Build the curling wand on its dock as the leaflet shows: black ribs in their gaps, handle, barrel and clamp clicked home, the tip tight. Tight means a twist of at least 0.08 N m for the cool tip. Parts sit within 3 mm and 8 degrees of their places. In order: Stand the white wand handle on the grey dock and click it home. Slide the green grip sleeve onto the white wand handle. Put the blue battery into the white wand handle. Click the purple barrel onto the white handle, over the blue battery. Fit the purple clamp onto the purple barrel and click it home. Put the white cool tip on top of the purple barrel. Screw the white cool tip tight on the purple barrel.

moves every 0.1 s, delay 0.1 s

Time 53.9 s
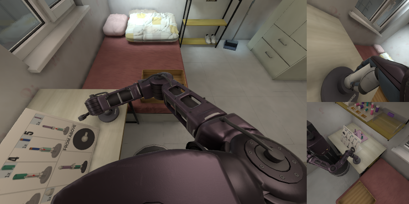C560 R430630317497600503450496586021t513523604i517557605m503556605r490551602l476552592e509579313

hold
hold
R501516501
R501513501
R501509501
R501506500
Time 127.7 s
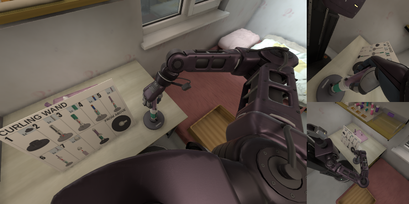C560 R501600305503600501415503448024t513519605i518556605m503556606r489551602l477553592e583553310

Rt500493500m500509500r500514500l500514500
Rt500499500i499503500m500503500
hold
R499500500
R496496503
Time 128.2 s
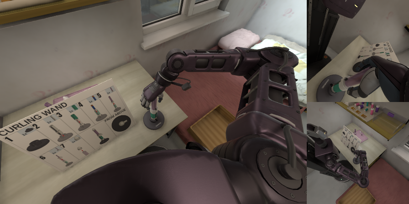C560 R501600305503600501415503448047t512510604i518569605m503569605r489569602l476570592e583553310

R493492508
R489486515
R488483521
R490484524501501500500
R494488528502503501500e494493504
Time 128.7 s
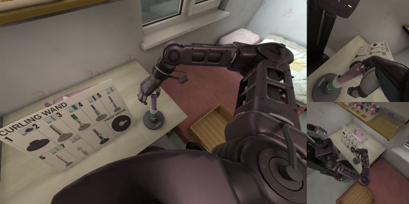C560 R497594311503600501415503448047t512510604i518569605m503569605r489569602l476570592e578550313

R500492537503507502500e500496501
R504494548504510504500e504499498
R510498554506512505500e506502496
R515502556507513506500e508504495
R520509553508513506500e512509492
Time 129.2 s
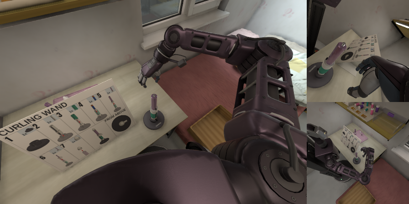C560 R498591330499600506409501458047t512510604i518569605m503569605r489569602l476570592e579550313

R524514551509514507500e512511492
R528519548509514507500e515513489
R529520544509513507500e514514489
R526519536509511506500e511513491
R520515527507509504500
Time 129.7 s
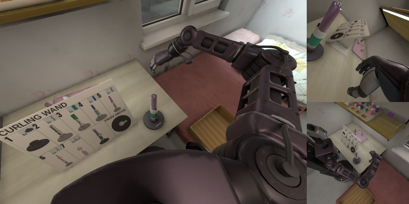C560 R512599358489597522402493482047t512510604i517569605m503569605r489569602l476570592e585556308

R512510516505506502500
R505505507503503501500
hold
R500500500
hold
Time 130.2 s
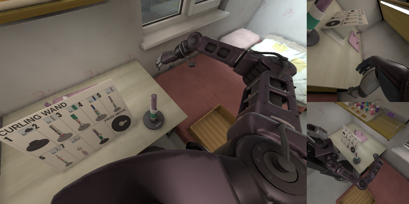C560 R516603364488595528401491488047t512510604i517569605m503569605r489569602l476570592e586558307

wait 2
Ri500501500
Rt500495501i501506501m500503501r500495499l501499500
Rt500488501i501513501m501510501r501480491l502486499
Rt500483500i502515500m501517501r502466471l505469487
Rt500484498i502514498m502518499r502471458l505463467
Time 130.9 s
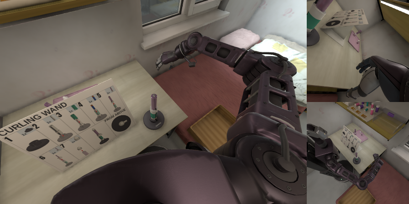C560 R516603365488595529401491488068t512499605i519581606m504578606r490549593l479556590e586558307

Rr501485467l503476463
Rr501497483l501493473
Rl500501488
Rr500500498l501500497
Rr500501496l500500497 B501501502
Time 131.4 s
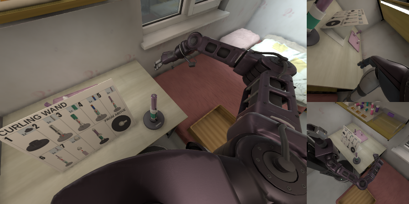C560 R516603365488595529401491488081t512489603i520589604m505590605r492533560l482533553e586558307

B502503509
B504506519
Rr500500499 B506509529
R498500499500500500500 B509513539
B511516548
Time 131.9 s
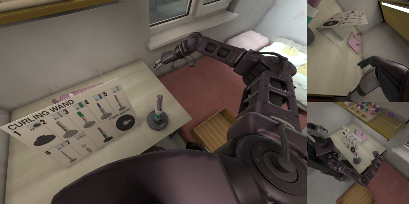C560 R516603365488595529401491488081t512489603i520589604m505590605r492534556l482533551e588558306

B513519557
B514521564
B515524571
B516526576
B517527581
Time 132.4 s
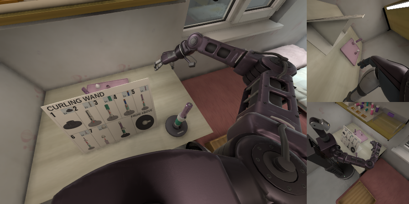C560 R516603364488595528401491488081t512489603i520589604m505590605r492534556l482533551e586558307

B518528583
B518529585
R499499499 B518529586
B517529586
B517528583
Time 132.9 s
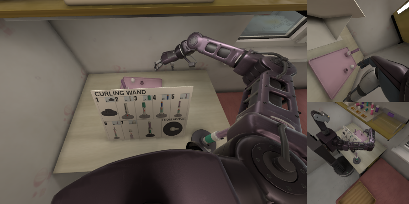C560 R516603364488595528401491488081t512489603i520589604m505590605r492534556l482533551e586558306

B517527581
B516525575
B515523570
B513521562
B512518556
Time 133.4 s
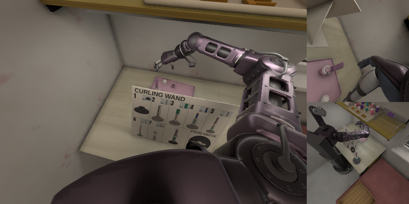C560 R516603364488595528401491488081t512489603i520589604m505590605r492534556l482533551e587558306

B510515546
B509512538
B507510528
B504506518
hold
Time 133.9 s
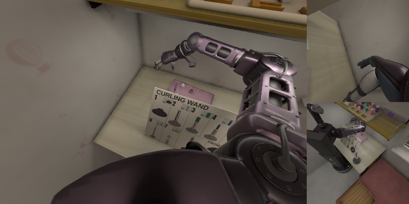C560 R517603364488595528401491488081t512489603i520589604m505590605r492534556l482533551e588558306

hold
hold
hold
hold
R500500498499502500500t500505501i500495501m500493500
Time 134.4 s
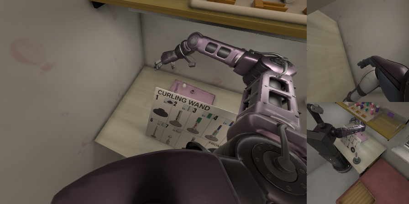C560 R516603364488595528401491488081t512489603i520589604m505590605r492534556l482533551e586558307

R503501496497506500500t500512501i500488501m500487500
R507503494493512499500t500511501i500487500m500487500
R509505493490517499500t500513500i500489500m500488500
R512506491487521500500t500512500i500489500m500488500
R515507489485524501500t500513500i500487500m500488500
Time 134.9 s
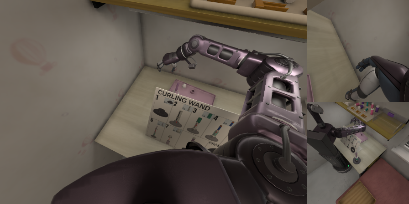C560 R520605362493598518401491511055t512505604i520573605m505572605r492534556l482533551e590557304

R517507488484526502500t500513500i500488500m500488500
R517507488484527503500t500512500i500489500m500489500
R517507487484526505500i500495500m500495500
R517507487484526506500t500503500i500496500m500496500
R518506487484525507500t500499500m500499500e516496482
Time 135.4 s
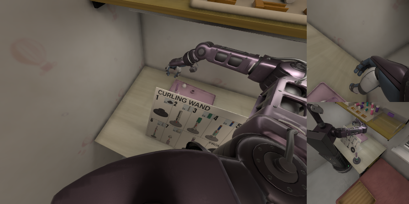C560 R528608356491599496414494550027t512520604i520559605m505559605r492534556l482533551e595556299

R518504487484524508500t501504499i500496499m500496499r500500499l501500499
R516503488487520508500t501500500i500499500m500500501r500499500
R512503489489516506500t501507499i499497499m500497499r500500499
R507501493493510504500t500500501i500502500m500501500r500500501
R503500497
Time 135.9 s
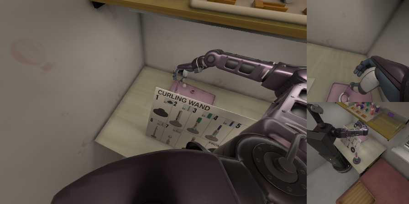C560 R536610350474594479438500578020t513523604i519555605m505556605r492534555l482533550e602555290

R500500499499501501500
hold
hold
Rr500500499
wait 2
R500501499500501500500t500505499i500496500m500496500
R501504499
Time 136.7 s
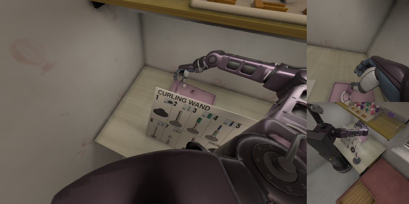C560 R536611350473594479439500579023t513522605i520557605m505557605r492534555l482533550e602555290

R501509500m500496500
R501514500500501500500i500501500m500501500
R500516500t500507498i500498499m500498499r500500499
R500516500t500501500i500499500m500499500r499500500
R499512500t500507498i499496499m500496499r500500499l500500499
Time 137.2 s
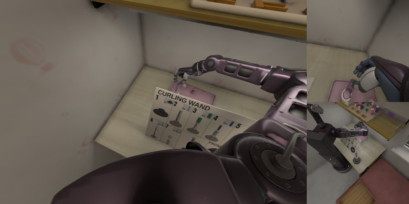C560 R537617350472594479440500580012t513529603i520553604m505553604r492534555l482533550e602557290

R499508500t501511496i499494499m500494498r500500497l500500498
Rt500497501i500499501m500500501r500500501l500500501
R499501499t500499500i500501500m500500501r500500501l500500501
Rt499491503i501504501m500503502r500500502
Ri500501501
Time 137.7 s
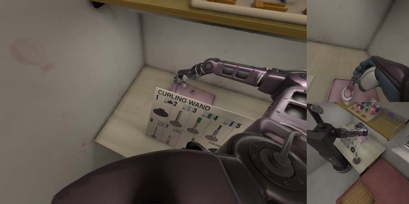C560 R537619350472594479440500580008t513531603i519551605m505551605r492534555l482533550e601558291

Ri500500501
Ri500499500
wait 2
Rt500505500i500495500m500495500
Ri500496500
Ri500495500m500495500
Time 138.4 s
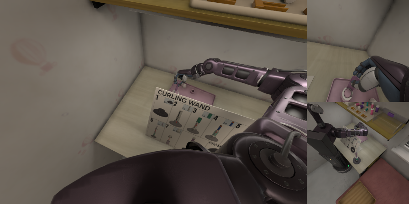C560 R537619350472594479440500580007t513529604i520549605m505549605r492534555l482533550e601558291

Rt500504500i500495500m500495500
Rt500504500i500495500m500495500
Rt500504500i500495500m500495500
Rt500505500
Rt500504498i499498499m500498498
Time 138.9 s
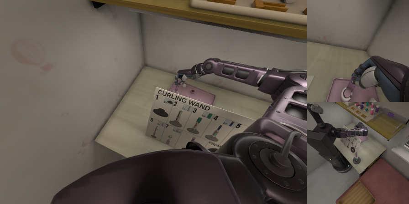C560 R537619350472594479440500580000t513533605i520544606m506544606r492534555l482533550e601558291

Rt501509496i499496498m499496497r500500498l500500498
Rl501500498
Rt501510497i499495498m499495498r500500497
Rt501509497l501501498
R500499499500502500500r500500498
R500499499500504500500r500500498l500500498
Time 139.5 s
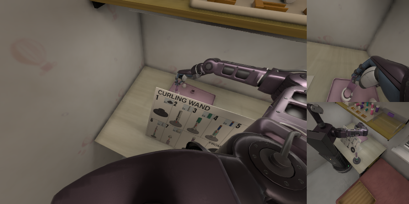C560 R537619350472594479440500580000t513534604i520543605m505543605r492534552l483533547e601558291

R500498499500508500500
R500498500500511499500r500500498l500500498
R501498499500516499500
R502499499500520499500r500500498l500501498
R502499499500525500500
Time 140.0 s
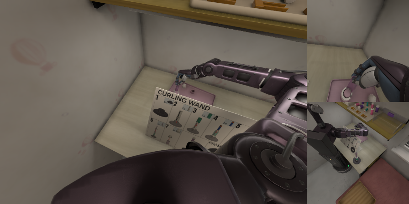C560 R537619350470594483453501588000t513534604i520543605m505543605r492533550l482533545e603557289

R502499499500528500500
R502500498500531500500r500501499l500501499
R503499498500532500500
R503499499501532500500
R502499499501530500500e496504506
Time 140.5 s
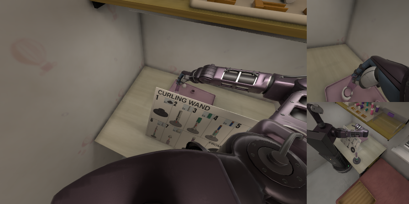C560 R539619350466594498498501600000t513534604i520543605m505543605r492534548l482535543e604558286

R501500498501527500500r500501499
R501500498500523500500
R501501498500518500500
R500502499500514500500
R500501499500509500500r499501499
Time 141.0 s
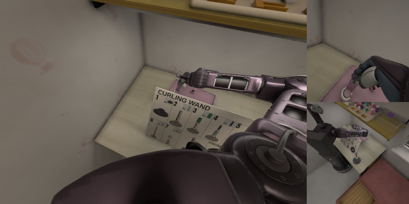C560 R540619350469594513540500592000t513534604i520543605m505543605r492535547l482535543e602561290

R499501499500505500500
hold
hold
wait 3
R499499499500499500500
R499499500500498500500
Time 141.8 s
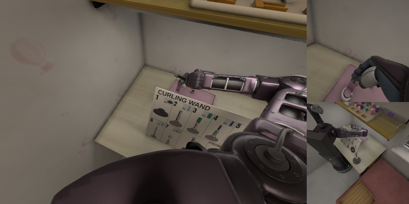C560 R540619350470594516548500588000t513534604i520543605m505543605r491536547l482535543e600562291

R499500500500495500500
R499500500500492500500
R499500500500490500500
R498499500500490500500
R498499500500493500500
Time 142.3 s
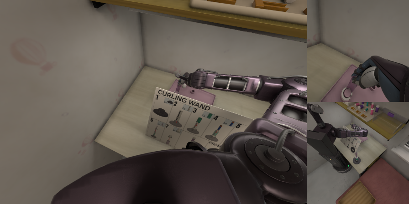C560 R540619350468594513537500593000t513534604i520543605m505543605r491536547l482535543e602561289

R499500500500496500500
R499500500500498500500
hold
hold
hold
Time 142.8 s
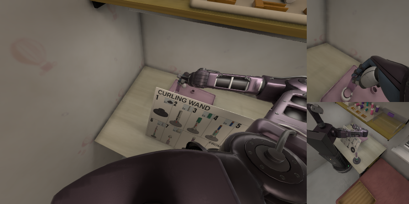C560 R540619350467594511532500595000t513534604i520543605m505543606r491536547l482535543e602561289

hold
Rt500504499i499497499m500497499
Rt500501500i500499500m500499500
Rt500498500i500502500m500502500
Rt500496500i500505500m500505500
Rt500489499i501512499m500512499r500500501l500500501
Rt500477499i501524499m500523499r501497503l501498502
Rt500477500i500524500m500524500r500498505l500498504
Rr500499503l500499503
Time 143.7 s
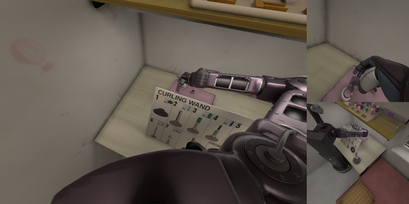C560 R540619350467594511532500595028t512519604i521559605m505560605r492534549l482534544e602561289

Rr500500502l500500502
Rr500501503l501500501
Rl501500501
Rr500501503l500500501
R499496500r500500502l500500501
